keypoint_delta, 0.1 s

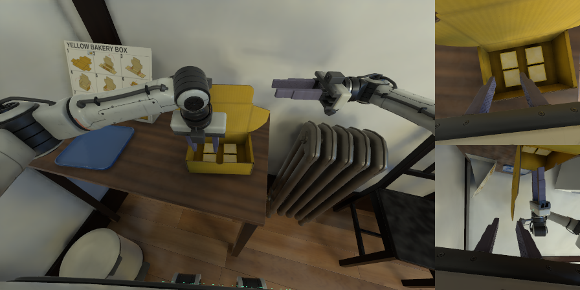R 175 240 430, -100 0 5, -5 0 -100, 40. L -41 400 343, 2 96 29, 100 0 -7, 57. Base. Head 3 49. Camera 1268, 0 75 66, 100 0 0

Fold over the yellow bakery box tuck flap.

R500500500 L457462516505502471517505493 B500500500 E501500
